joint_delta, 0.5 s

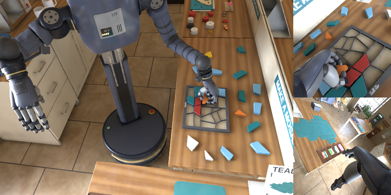R joints 59 68 -27 120 -109 97 -142, 481 -337 405, 0 0 -100, 100 0 0, 96, tips 15 -12 123, 21 106 124, 4 106 125, -13 107 122, -28 104 102. L joints -11 19 12 112 18 -79 42, 412 348 15, -5 -34 -94, -75 -61 26, 11, tips 18 -28 107, 18 -62 107, 6 -46 63, -10 -43 56, -22 -42 51. Torso joints 835. Base. Camera 1034 -128 978, -62 16 -76, 36 93 -9

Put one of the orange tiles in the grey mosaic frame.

R501499500500500501500500 L495499508511507492503489t499495498i501506498m500501500r500501500l501500500 B500500500
